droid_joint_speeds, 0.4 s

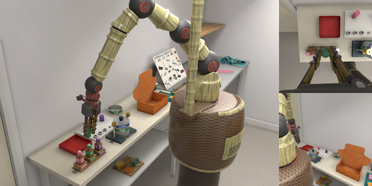R joints -64 42 6 105 -26 21 -111, 337 533 164, 20 5 -98, 32 -95 2, 29. Torso joints 372. Base. Camera -751 1131 913, 69 -60 -40, -65 -76 1

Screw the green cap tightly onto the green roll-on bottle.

[0.05, 0.21, -0.10, -0.21, 0.87, 0.31, -1.63, 1.00, 0.000, 0.000, 0.000, 0.000]
